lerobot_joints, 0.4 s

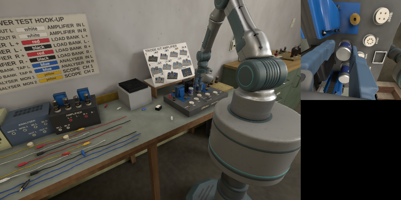R joints 40 40 114 0 26 -99, 411 -316 79, 1 0 -100, -86 51 -1, 44. Torso joints 253. Base. Camera -43 697 589, 61 -62 -49, -74 -67 -7
{"j1.pos": 39.7, "j2.pos": 39.8, "j3.pos": 114.1, "j4.pos": 0.2, "j5.pos": 25.6, "j6.pos": -99.4, "grip.pos": 49, "t1.pos": 253.3, "forward.pos": 0.0, "left.pos": 0.0, "turn_left.pos": 0.0}

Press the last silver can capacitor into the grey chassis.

{"j1.pos": 39.3, "j2.pos": 33.9, "j3.pos": 114.8, "j4.pos": 0.2, "j5.pos": 30.7, "j6.pos": -98.5, "grip.pos": 49, "t1.pos": 253.3, "forward.pos": 0.0, "left.pos": 0.0, "turn_left.pos": 0.0}
